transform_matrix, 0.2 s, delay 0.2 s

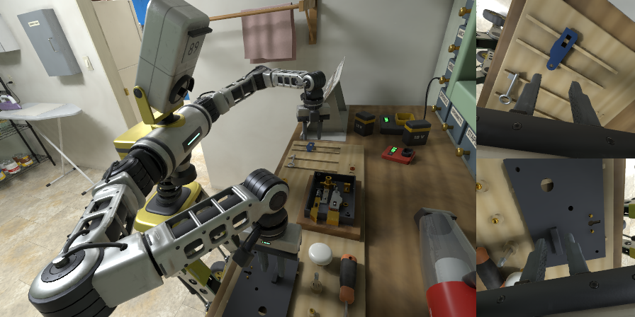R 400 -266 67, 0 0 -100, -100 8 0, 26. L 439 297 87, -1 -1 -100, 98 22 -1, 40. Base. Camera 491 -573 539, -33 79 -52, 94 31 -14
right matrix: -0.080 -0.997 0.000 0.400 -0.997 0.080 0.000 -0.266 0.000 0.000 -1.000 0.067; gripper: 0.026
left matrix: -0.220 0.975 -0.008 0.439 0.975 0.220 -0.010 0.297 -0.008 -0.010 -1.000 0.087; gripper: 0.040
base: 0.000 0.000 0.000

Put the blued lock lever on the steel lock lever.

right matrix: -0.080 -0.997 0.000 0.400 -0.997 0.080 -0.001 -0.266 0.001 0.000 -1.000 0.067
left matrix: 0.081 0.997 -0.014 0.429 0.997 -0.081 -0.001 0.329 -0.002 -0.014 -1.000 0.062
